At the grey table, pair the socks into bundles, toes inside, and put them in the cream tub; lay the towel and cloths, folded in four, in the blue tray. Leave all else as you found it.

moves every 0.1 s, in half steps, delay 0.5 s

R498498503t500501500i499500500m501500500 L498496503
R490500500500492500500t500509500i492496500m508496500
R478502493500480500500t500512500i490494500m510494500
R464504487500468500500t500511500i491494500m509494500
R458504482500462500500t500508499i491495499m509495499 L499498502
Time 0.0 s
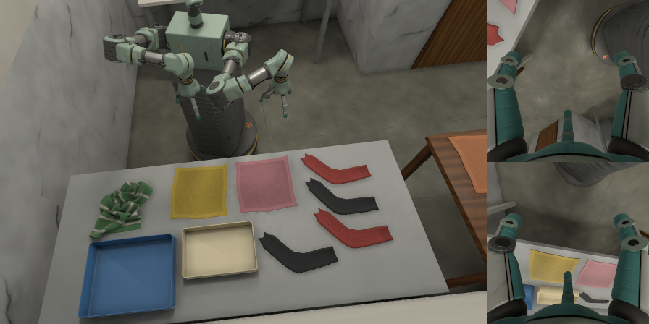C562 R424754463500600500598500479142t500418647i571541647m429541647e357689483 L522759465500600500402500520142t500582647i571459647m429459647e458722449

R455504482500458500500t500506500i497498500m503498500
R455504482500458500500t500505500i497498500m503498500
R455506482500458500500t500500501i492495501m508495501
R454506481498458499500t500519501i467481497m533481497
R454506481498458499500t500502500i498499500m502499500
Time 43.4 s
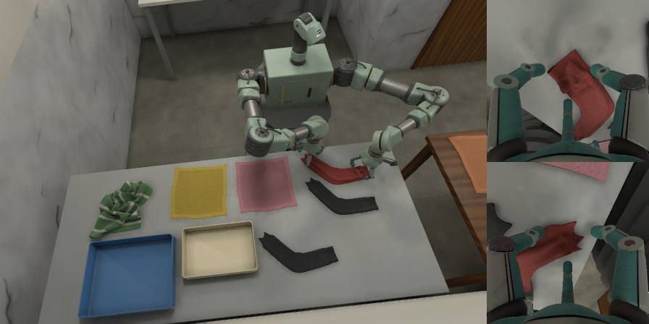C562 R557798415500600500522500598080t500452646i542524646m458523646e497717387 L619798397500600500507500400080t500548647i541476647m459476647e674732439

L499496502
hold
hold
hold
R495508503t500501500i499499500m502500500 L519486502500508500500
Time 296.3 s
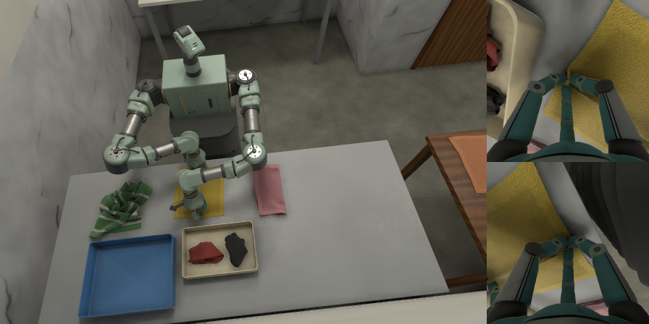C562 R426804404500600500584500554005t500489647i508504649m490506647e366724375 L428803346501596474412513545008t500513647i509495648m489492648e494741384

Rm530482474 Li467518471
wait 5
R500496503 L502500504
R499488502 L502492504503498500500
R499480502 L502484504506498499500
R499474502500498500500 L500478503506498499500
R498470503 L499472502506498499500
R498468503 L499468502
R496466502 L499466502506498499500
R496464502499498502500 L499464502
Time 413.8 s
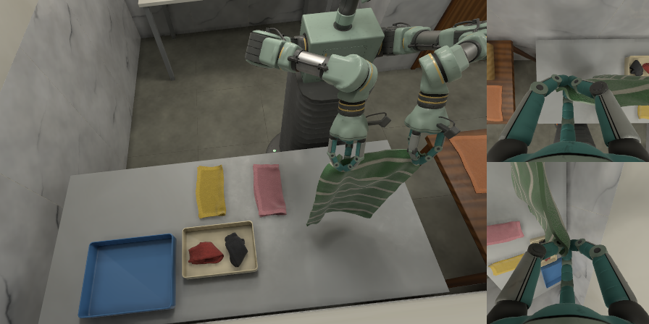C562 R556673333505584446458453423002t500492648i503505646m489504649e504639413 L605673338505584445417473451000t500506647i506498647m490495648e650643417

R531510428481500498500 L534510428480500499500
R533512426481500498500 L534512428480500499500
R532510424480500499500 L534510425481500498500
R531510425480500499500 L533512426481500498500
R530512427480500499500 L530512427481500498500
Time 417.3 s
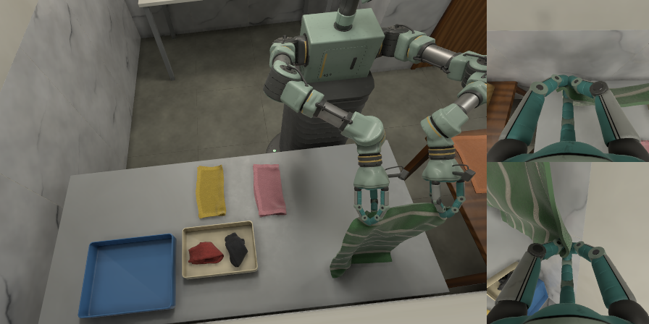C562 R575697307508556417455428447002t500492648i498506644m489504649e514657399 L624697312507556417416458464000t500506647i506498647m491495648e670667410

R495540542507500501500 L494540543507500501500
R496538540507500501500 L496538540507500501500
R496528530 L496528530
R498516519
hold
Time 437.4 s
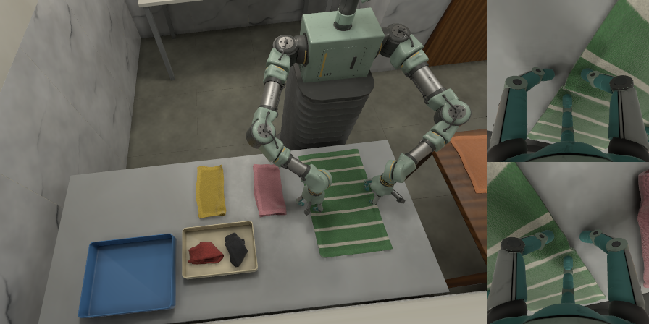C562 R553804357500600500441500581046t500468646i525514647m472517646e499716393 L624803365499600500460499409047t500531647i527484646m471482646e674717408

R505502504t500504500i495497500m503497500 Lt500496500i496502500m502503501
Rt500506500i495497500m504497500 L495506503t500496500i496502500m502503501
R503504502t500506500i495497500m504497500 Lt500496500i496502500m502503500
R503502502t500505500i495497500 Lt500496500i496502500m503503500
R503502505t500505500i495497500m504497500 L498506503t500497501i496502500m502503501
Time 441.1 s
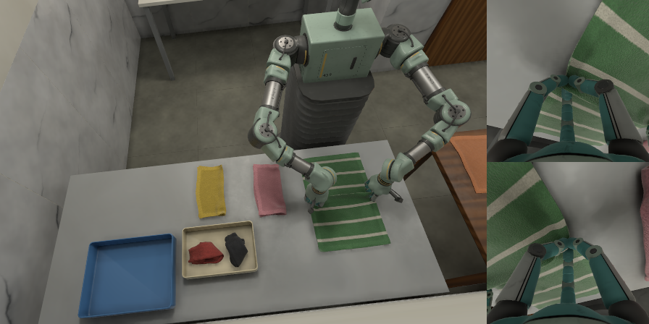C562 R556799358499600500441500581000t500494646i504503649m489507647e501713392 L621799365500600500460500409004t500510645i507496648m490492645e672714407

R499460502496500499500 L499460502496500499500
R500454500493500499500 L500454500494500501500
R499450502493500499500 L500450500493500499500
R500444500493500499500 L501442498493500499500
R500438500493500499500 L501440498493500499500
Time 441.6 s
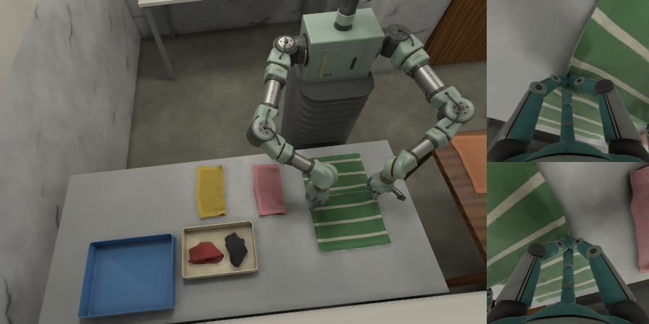C562 R556794358500600500441500581000t500494646i504503649m489507647e500709392 L621793365500600500460500409004t500510645i507496648m490492645e673710407

R501434498493500499500e496454499 L500434497493502499500
R500432497493500499500 L500432497493502499500
R500430497493502499500 L501430496493502499500
R500430497493502499500 L501428496493500499500
R501428496493502499500 L502428494493500499500
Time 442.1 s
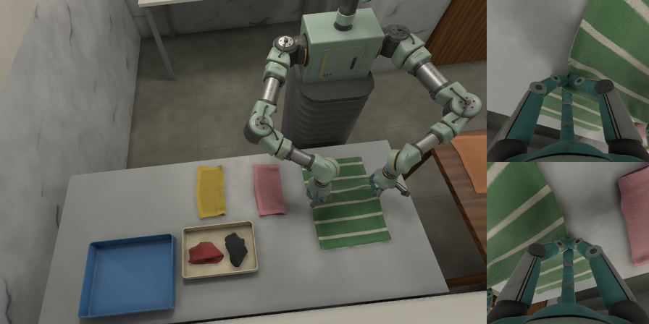C562 R556784357500600495441504581000t500494646i504503649m489507647e497703392 L622784364500600495460496409004t500510645i507496648m490492645e676704407

R501430496493500499500 L501430493494500498500
R502432494493500499500 L501432493494500498500
R501434493493500499500 L501434493493500499500
R501438493493500499500 L502438491493500499500
R501442493493500499500 L502444491493502499500
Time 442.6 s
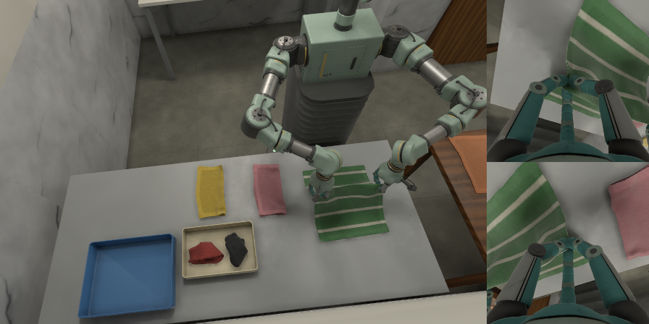C562 R556771356501600490442508581000t500494646i504503649m489507647e495694393 L622771363500600490459491409004t500510645i506496648m490492645e678696408

R502448491493500499500 L500448490493502499500
R502454491493502499500 L500454490493502499500
R500460490488502499500 L500460487488500499500
R500466487484502498500 L501466486484500498500
R501468483478500498500 L502468481478500498500
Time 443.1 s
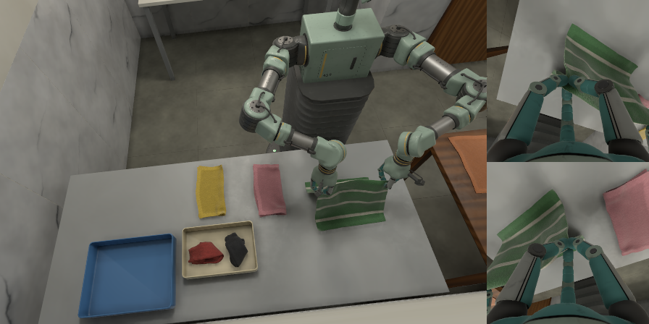C562 R556759354501599486442512580000t500494646i504503649m489507646e494687394 L622759361501599486459488410004t500510645i506496648m490492645e678688409

R502468478478500498500 L503468477477500497500
R503470474478500498500 L504470472476500499500
R504470470477500497500 L503470467477500497500
R504472462476500499500 L504472462476500499500
R505472458476500499500 L505472458477500497500
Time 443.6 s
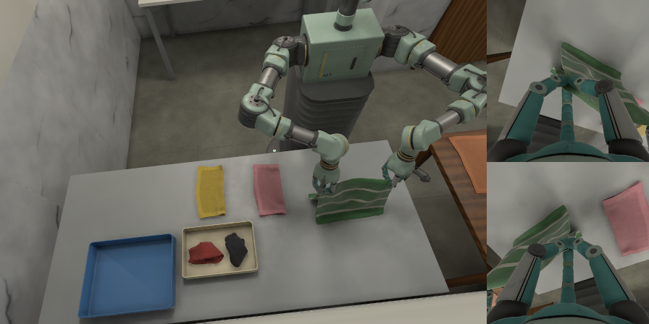C562 R557751351502597477443520580000t500494646i504503649m489507646e493682395 L622751357502597478458481411004t500510645i506496648m490492645e679684410

R503474454476500499500 L506474454477500497500
R506476451477500497500 L506474451477500497500
R504476447477500497500 L505478448476500499500
R506478444477500497500 L506478444476500499500
R505480443476500499500 L506482441476500499500
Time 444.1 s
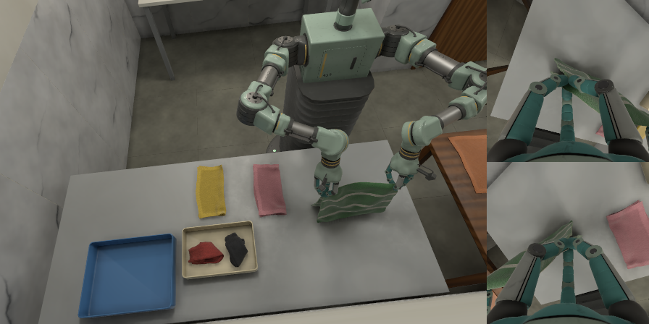C562 R557746344503593463443532576000t500494646i504503649m489507646e492681396 L623746350503593463458467415004t500510645i506496648m490493645e679682411

R506482438476498499500 L506482438477500497500
R505486435476500499500 L505484435477500497500
R505488433477500497500 L507486434477500497500
R505490433477500497500 L508490432476500499500
R505492435478500498500 L508494435478500498500
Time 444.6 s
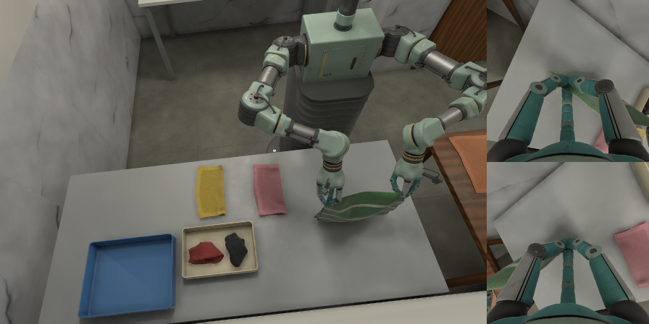C562 R558742332504586449444544570000t500494646i504503649m489507646e494681395 L624742339505586449457455421004t500510645i506496647m490493645e678683410

R503494454483500499500 L504494452483500499500
R501496476
R501496493
hold
hold
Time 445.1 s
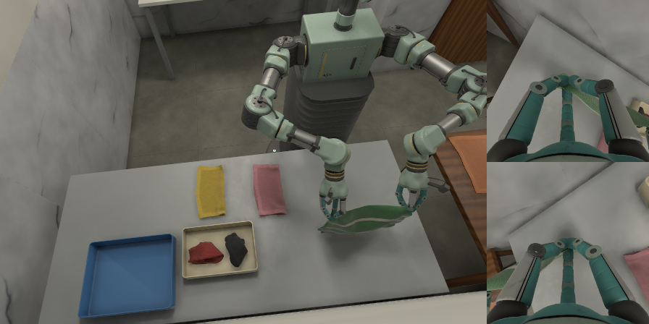C562 R559740319505577437444555562000t500494646i504503649m489507646e497684393 L626740325506577437457445429004t500510645i506496647m490493645e675686408

hold
hold
hold
R500496503
R502496504
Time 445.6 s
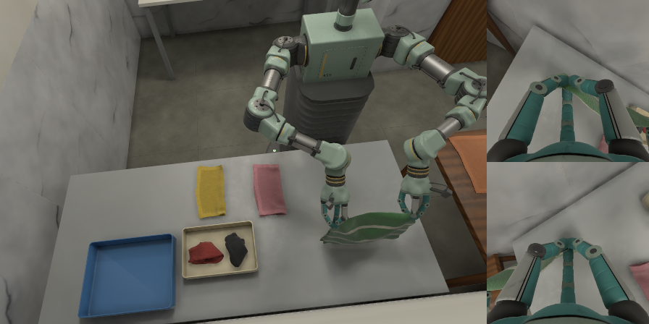C562 R560739315506574433444558560000t500494646i504503649m489507646e498685393 L626739321506574433456442431004t500510645i506496647m490493645e675687408

hold
hold
hold
hold
hold
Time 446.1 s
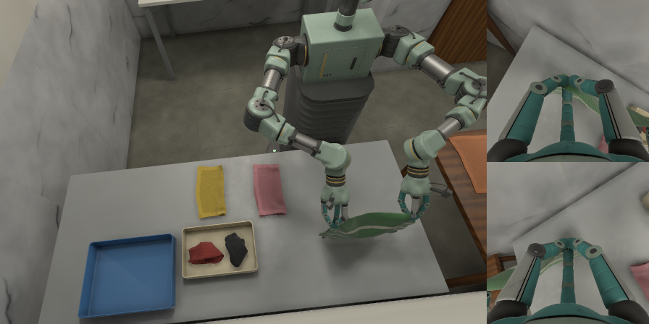C562 R560740315506574433444558560000t500494646i504503649m489507646e498685393 L626739321506574433456442431004t500510645i506496647m490493645e675687408

hold
hold
hold
hold
hold
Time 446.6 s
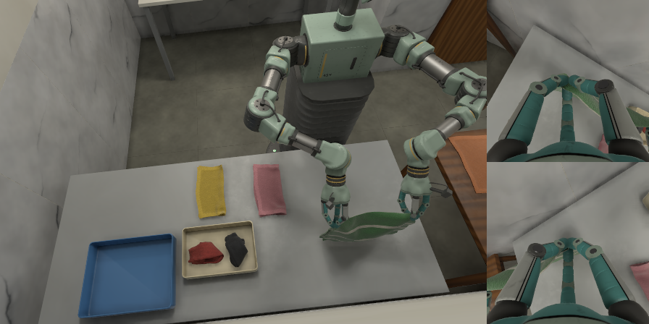C562 R560739315506574433444558560000t500494646i504503649m489507646e498685393 L626739321506574433457442431004t500510645i506496647m490493645e675687408

hold
hold
hold
hold
hold
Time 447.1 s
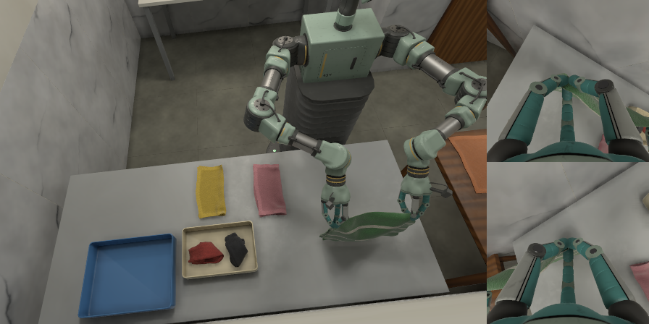C562 R560739315506574433444558560000t500494646i504503649m489507646e498685393 L626739321506574433457442431004t500510645i506496647m490493645e675687408

hold
hold
hold
hold
hold
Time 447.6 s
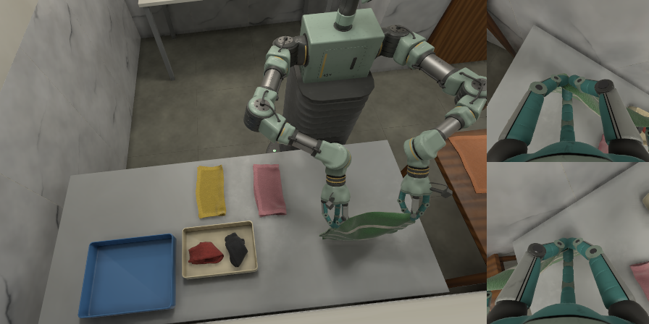C562 R560739315506574433444558560000t500494646i504503649m489507646e498685393 L626739321506574433457442431004t500510645i506496647m490493645e675687408

hold
hold
hold
hold
hold
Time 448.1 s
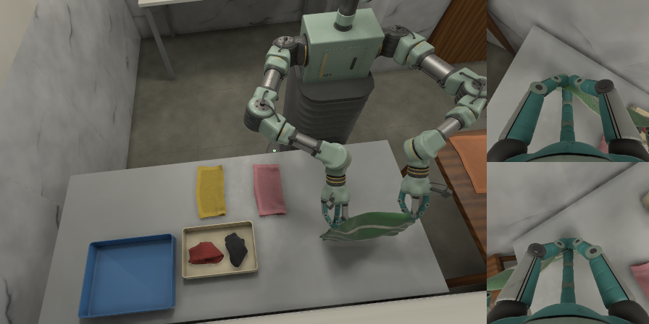C562 R560739315506574433444558560000t500494646i504503649m489507646e498685393 L626739321506574433457442431004t500510645i506496647m490493645e675687408

hold
hold
hold
hold
hold
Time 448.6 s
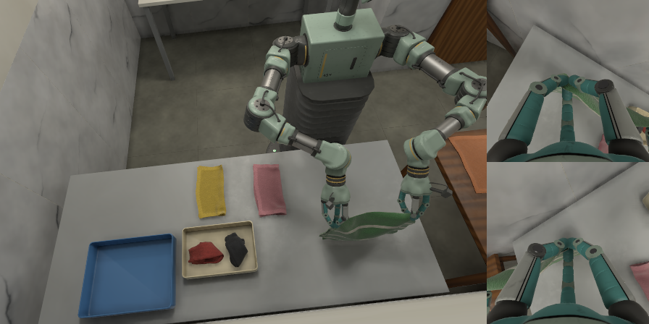C562 R560739315506574433444558560000t500494646i504503649m489507646e498685393 L626739321506574433457442431004t500510645i506496647m490493645e675687408

hold
hold
hold
hold
hold
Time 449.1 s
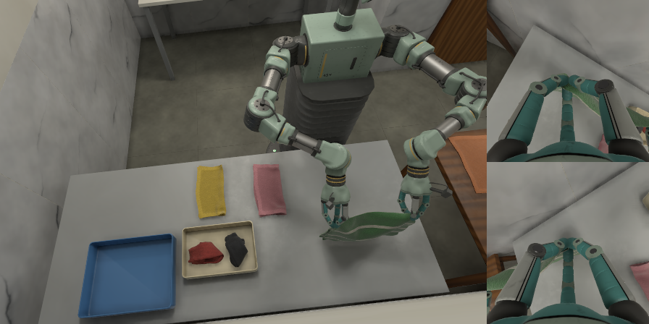C562 R560739315506574433444558560000t500494646i504503649m489507646e498685393 L626739321506574433457442431004t500510645i506496647m490493645e675687408

hold
hold
hold
hold
hold
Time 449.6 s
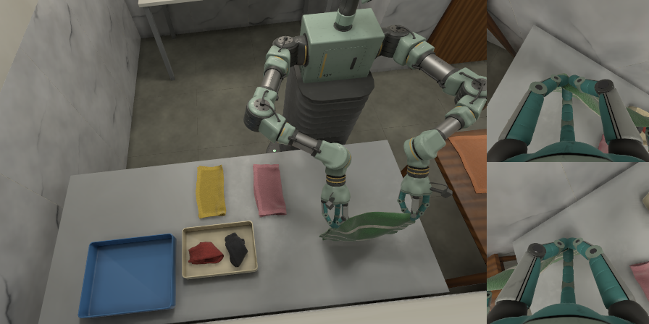C562 R560739315506574433444558560000t500494646i504503649m489507646e498685393 L626739321506574433457442431004t500510645i506496647m490493645e675687408

R498502506 L501504506
R498510509 L499512507
R497516513 L500518513
R498520516 L499518517
R497520520 L499518520
R497520523 L499518524
R496518528 L498518529
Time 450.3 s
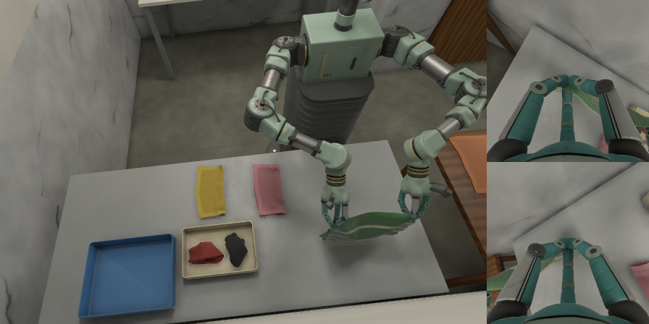C562 R560740315506574433444558560000t500494646i504503649m489507646e498686393 L626740321506574433457442431004t500510645i506496647m490493645e675687408

R495516532503500500500 L498518532503500500500
R495516539 L497516539
R494514546 L497516546e511500506
R495514552 L496514553
R494514556503500500500 L495514557503500500500
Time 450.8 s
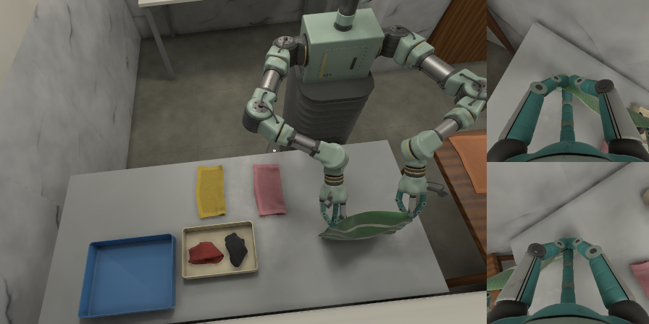C562 R560744318506574433444558560000t500494646i504503649m489507646e496688393 L626744324506574433456442431004t500510645i506496647m490493645e676689408

R493514561 L496514560
R493516561 L496514560504500501500
R494518559504500501500 L494516559
R494520556 L494520556
R495522555504500501500 L495524555504500501500
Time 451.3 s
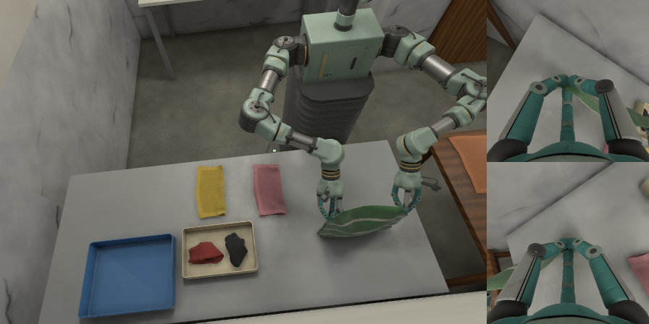C562 R559748326506575434444557560000t500494646i504503649m489507646e492688394 L625748332506575434457443431004t500510645i506496647m490493645e679689410

R495526552506500502500 L495526552507500501500
R496530550507500501500 L496530550507500501500
R496534548507500501500e494512501 L494534549507500501500
R496540548507500501500e494516501 L496540548507500501500
R494544549509500502500e501518498 L496542548507500501500
